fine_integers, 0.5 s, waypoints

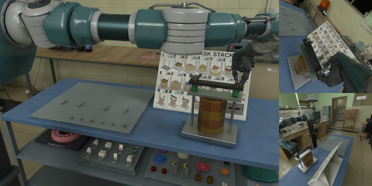R 384 -673 1096, 1 0 -100, 87 49 1, 12, tips 15 27 124, 15 66 125, 6 43 74, -10 40 66, -22 39 59. Base. Camera -450 -585 1397, 86 29 -41, 31 -95 -2
38387,-67277,109635,15747,27075,13,1229,1499,2747,12438,1517,6612,12519,605,4341,7389,-966,3978,6571,-2171,3949,5903,0,0,0

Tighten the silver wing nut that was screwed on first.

38250,-67193,109680,21469,22826,1,1273,1477,2719,12442,1504,6600,12586,595,4332,7389,-969,3973,6572,-2157,3950,5911,5,12,2
